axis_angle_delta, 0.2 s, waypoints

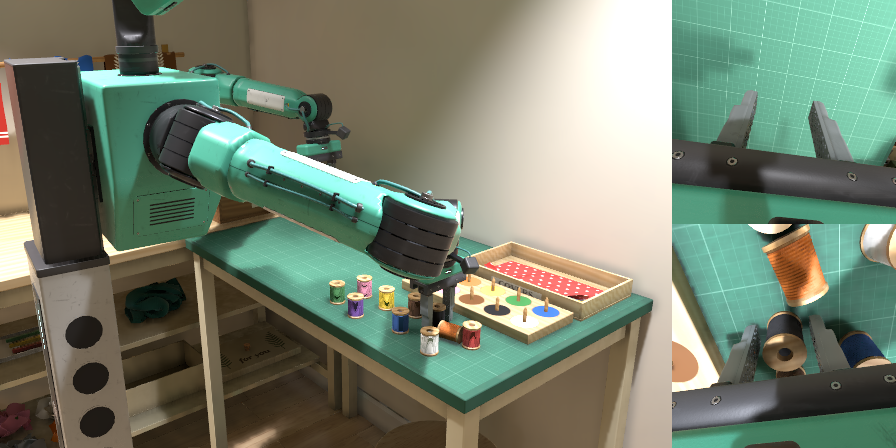R 488 -363 818, 0 0 -100, -99 -12 0, 47. L 536 156 960, 2 -15 -99, -99 -12 0, 50. Base. Camera -277 -1254 1395, 49 81 -31, 85 -52 -2

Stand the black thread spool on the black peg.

right position: 0.0 0.0 0.0; rotation: 0.41 0.42 -0.81 0.5; gripper: 2.4
left position: 0.0 0.0 0.0; rotation: -0.36 -0.67 -0.65 0.3
base: -0.1 0.0 0.0
